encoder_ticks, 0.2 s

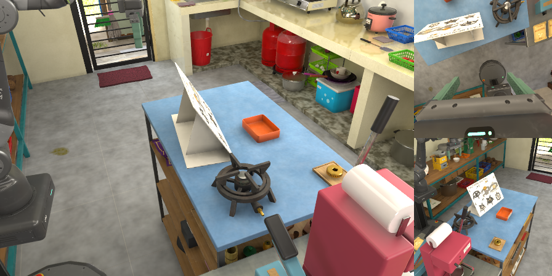R joints -18 28 38 0 114 23, 561 93 513, 0 0 -100, -10 -99 0, 110. Torso joints 529. Base. Camera 540 -953 839, 17 81 -57, 97 -22 -3
1847,2366,2476,2047,3349,2315,110,529,0,0,2048

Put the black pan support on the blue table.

1848,2368,2473,2048,3351,2315,110,529,39,-7,2034
